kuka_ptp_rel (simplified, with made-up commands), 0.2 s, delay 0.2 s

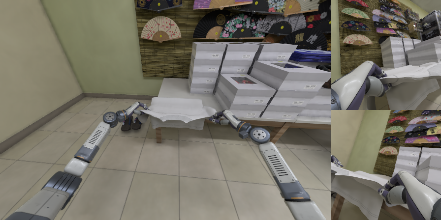R joints 25 36 -10 93 90 -36 -25, 663 -226 365, 48 64 -60, 69 16 71, 0, tips 30 47 122, 21 55 127, 5 41 121, -13 51 122, -28 52 109. L joints 38 30 -21 76 108 -38 -37, 711 168 365, 35 -77 -53, -69 17 -70, 0, tips 18 -39 124, 22 -52 126, 2 -50 125, -13 -50 122, -28 -86 110. Torso joints 45. Base. Head 5 34. Camera 138 7 775, 82 7 -57, 8 -100 0

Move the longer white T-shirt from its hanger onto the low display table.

R: GRIP(42.8)
R: SET_thumb({thumb_x -1.2, thumb_y -1.9, thumb_z -1.2})
R: SET_index({index_x 0.0, index_y 1.6, index_z -0.9})
R: SET_middle({middle_x 0.3, middle_y 3.5, middle_z -0.5})
R: SET_ring({ring_x 0.4, ring_y 1.0, ring_z -0.7})
R: SET_little({little_x 1.2, little_y 1.3, little_z -0.2})
L: GRIP(43.2)
L: SET_thumb({thumb_x 0.5, thumb_y 2.2, thumb_z 0.2})
L: SET_index({index_x 0.3, index_y -2.5, index_z -0.3})
L: SET_middle({middle_x 0.8, middle_y -4.8, middle_z -0.5})
L: SET_ring({ring_x 0.6, ring_y 2.1, ring_z -0.3})
L: SET_little({little_x -1.0, little_y -2.8, little_z -0.6})
